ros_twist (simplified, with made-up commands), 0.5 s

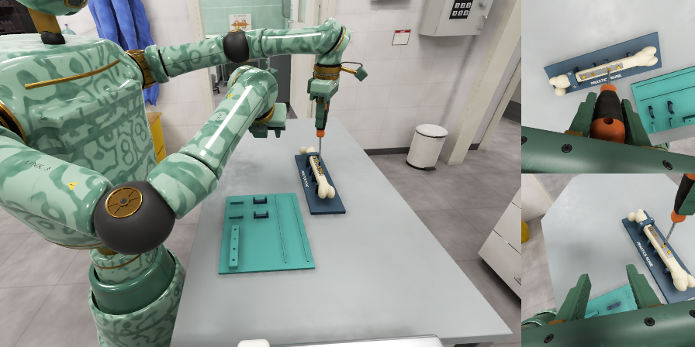R 477 119 1070, 1 71 -71, 100 -1 1, 50. L 622 224 1065, -1 2 -100, -33 -95 -1, 33. Base. Camera 572 -495 1345, -15 82 -54, 99 16 -3

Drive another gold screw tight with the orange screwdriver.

right_twist: {linear: {x: 0.000, y: 0.000, z: 0.000}, angular: {x: 0.00, y: 0.00, z: 0.00}}
right_gripper: {position: 0.050}
left_twist: {linear: {x: 0.003, y: -0.011, z: -0.002}, angular: {x: -0.03, y: -0.01, z: 2.22}}
left_gripper: {position: 0.000}
cmd_vel: {linear: {x: 0.000, y: 0.000}, angular: {z: 0.000}}
